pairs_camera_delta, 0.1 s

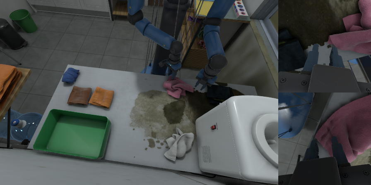R 230 -123 907, 8 60 80, 48 68 -56, 32. L 388 -39 821, 2 49 87, -76 -56 33, 28. Base. Camera 1540, 2 -46 -89

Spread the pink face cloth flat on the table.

R: position x=-1 y=-2 z=+3 rotation rx=-0.9 ry=-3.4 rz=-7.3 | L: position x=+0 y=+0 z=+0 | base forward=+0 left=+0 turn_left=+0.0
